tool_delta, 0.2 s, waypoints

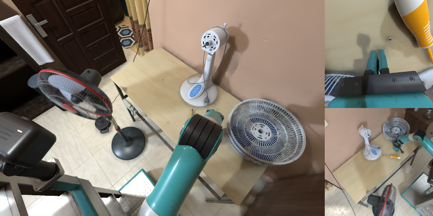R 187 817 309, 1 100 2, -67 0 74, 6. Camera 1589, -5 86 51, 100 6 0

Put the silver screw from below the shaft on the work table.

R499500509500500500501
